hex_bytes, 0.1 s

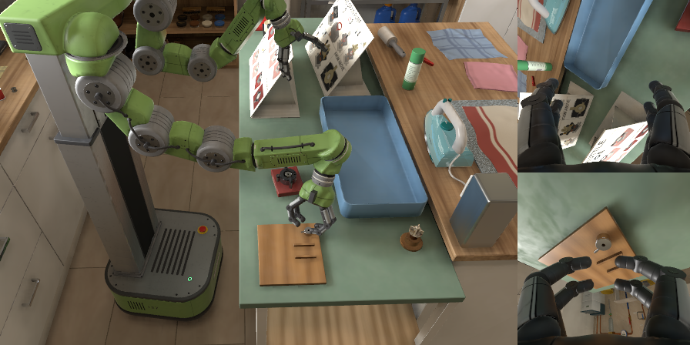R 138 969 714, -23 91 -36, 85 1 -53, 29, tips 18 -23 131, 18 22 131, -18 22 130, -18 -23 131. L 149 738 1218, 50 86 -1, -78 45 -44, 126, tips 18 74 147, 18 -74 147, -18 -74 147, -18 74 147. Camera 1026, 0 72 69, 100 0 0

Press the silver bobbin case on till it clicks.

80380180F8097FA802C48800800800800800800800800800800800800800800800800800800000800800800800800800800800800800800800
